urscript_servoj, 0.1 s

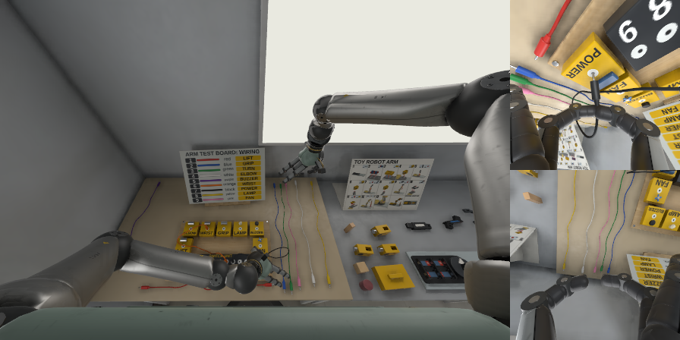R joints 106 28 -126 86 -63 16 42, 596 -214 287, 0 0 -100, -25 97 0, 16, tips 0 -18 129, 23 103 129, 0 16 130, -23 103 129. L joints 38 28 -108 113 8 -65 -36, 322 -45 73, 43 -32 -84, 73 68 12, 0, tips 0 8 128, 23 -103 129, 0 -4 130, -23 -103 129. Torso joints 880. Base. Head 0 49. Camera 133 -1 844, 66 0 -75, 0 -100 0
servoj([1.8586, 0.4874, -2.1914, 1.4928, -1.1050, 0.2859, 0.7405]) # right
rq_move(222) # right
set_thumb([0.000, -0.018, 0.129]) # right
set_index([0.023, 0.103, 0.129]) # right
set_middle([0.000, 0.016, 0.130]) # right
set_ring([-0.023, 0.103, 0.129]) # right
servoj([0.6601, 0.4847, -1.8876, 1.9645, 0.1380, -1.1368, -0.6253]) # left
rq_move(255) # left
set_thumb([0.000, 0.008, 0.128]) # left
set_index([0.023, -0.103, 0.129]) # left
set_middle([0.000, -0.004, 0.130]) # left
set_ring([-0.023, -0.103, 0.129]) # left
set_torso([0.880])
set_base([0.000, 0.000, 0.0000])
set_head([0.0010, 0.8510])

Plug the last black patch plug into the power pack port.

servoj([0.6637, 0.4867, -1.9008, 1.9651, 0.1518, -1.1335, -0.6290]) # left
set_thumb([0.000, -0.006, 0.118]) # left
set_index([0.023, -0.106, 0.126]) # left
set_middle([0.000, 0.020, 0.111]) # left
set_ring([-0.023, -0.106, 0.126]) # left
set_head([0.0036, 0.8510])
